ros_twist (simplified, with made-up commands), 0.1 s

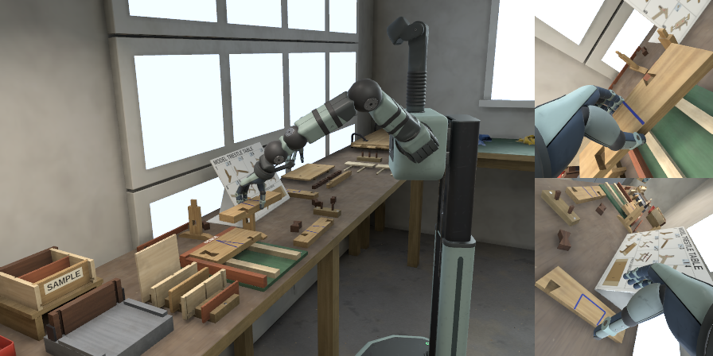R 516 -437 159, 0 1 -100, 45 89 1, 81, tips 12 -10 103, 18 88 105, 3 88 106, -11 89 102. L 580 339 204, 1 0 -100, -90 43 -1, 49, tips 12 -9 105, 17 -71 105, 3 -71 105, -10 -71 102. Base. Camera 311 1676 642, 16 -95 -25, -99 -15 -4

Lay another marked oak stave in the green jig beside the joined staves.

right_twist: {linear: {x: 0.003, y: 0.001, z: -0.001}, angular: {x: 0.00, y: 0.00, z: 0.00}}
right_gripper: {position: 0.081}
right_thumb: {thumb_x: 0.000, thumb_y: 0.000, thumb_z: 0.000}
right_index: {index_x: 0.000, index_y: 0.000, index_z: 0.000}
right_middle: {middle_x: 0.000, middle_y: 0.000, middle_z: 0.000}
right_ring: {ring_x: 0.000, ring_y: 0.000, ring_z: 0.000}
left_twist: {linear: {x: 0.000, y: 0.000, z: 0.000}, angular: {x: 0.00, y: 0.00, z: 0.00}}
left_gripper: {position: 0.034}
left_thumb: {thumb_x: 0.000, thumb_y: 0.000, thumb_z: 0.000}
left_index: {index_x: 0.000, index_y: 0.000, index_z: 0.000}
left_middle: {middle_x: 0.000, middle_y: 0.000, middle_z: 0.000}
left_ring: {ring_x: 0.000, ring_y: 0.000, ring_z: 0.000}
cmd_vel: {linear: {x: -0.056, y: -0.148}, angular: {z: 0.21}}
